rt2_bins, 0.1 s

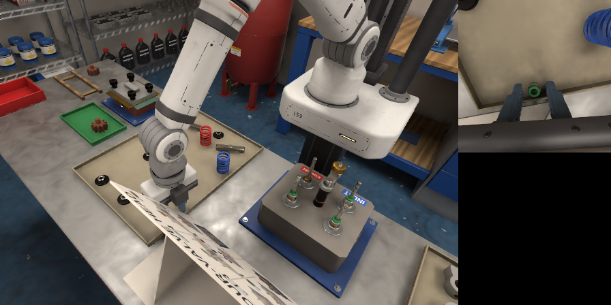R 616 -106 24, 0 1 -100, -99 14 0, 32. Base. Camera 841 207 570, -59 -44 -68, -64 77 6

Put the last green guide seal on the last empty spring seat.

0 128 128 128 128 128 128 181 128 128 128
